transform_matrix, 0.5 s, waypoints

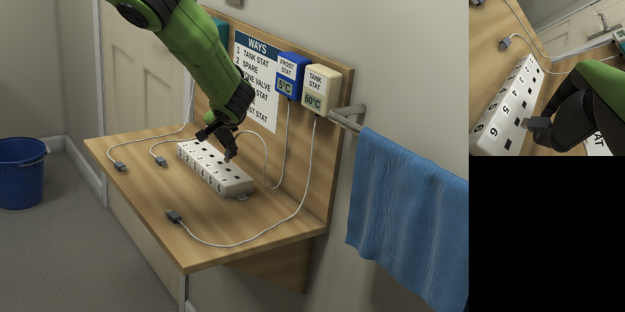R 307 -579 108, 37 -30 -88, 79 59 13, 6, tips 16 31 124, 16 60 125, 6 44 66, -10 42 58. Camera -805 -680 621, 90 7 -43, 11 -99 6
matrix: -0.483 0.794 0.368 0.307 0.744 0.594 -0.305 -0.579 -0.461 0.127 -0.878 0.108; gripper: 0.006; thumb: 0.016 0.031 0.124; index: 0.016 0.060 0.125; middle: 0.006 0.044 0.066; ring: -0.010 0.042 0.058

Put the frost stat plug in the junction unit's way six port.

matrix: -0.511 0.764 0.394 0.308 0.590 0.645 -0.486 -0.598 -0.626 -0.016 -0.780 0.094; gripper: 0.000; thumb: 0.016 0.037 0.123; index: 0.017 0.055 0.124
